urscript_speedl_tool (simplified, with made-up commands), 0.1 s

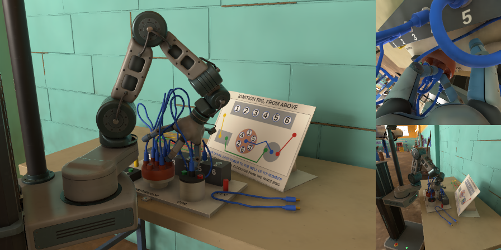R -68 424 1141, -57 81 12, -17 3 -99, 9, tips 0 -14 156, 99 0 155, 0 14 157, -100 0 154. Base. Camera 529, -1 27 96, 100 2 0

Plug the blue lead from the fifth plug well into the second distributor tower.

speedl(in_tool([0.000, 0.000, 0.000, 0.00, 0.00, 0.00]), a=5)
rq_move(237)
set_thumb([0.000, -0.090, 0.030])
set_index([0.053, 0.000, -0.038])
set_middle([0.000, 0.122, 0.051])
set_ring([-0.064, 0.000, -0.043])
set_base([0.000, 0.000, 0.00])
